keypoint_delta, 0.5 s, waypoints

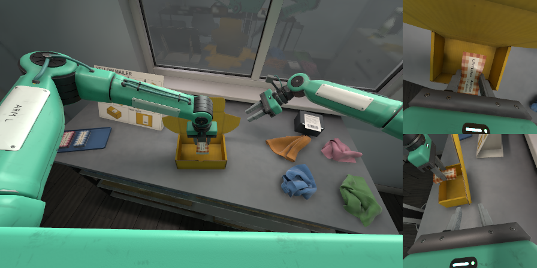R 211 467 496, -71 71 0, 3 2 100, 40. L 2 533 399, 1 99 15, 100 -1 -1, 41. Base. Head 1 50. Camera 677, 0 77 64, 100 0 0

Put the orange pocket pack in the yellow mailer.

R500500500 L534515514495500502504499503 B500500500
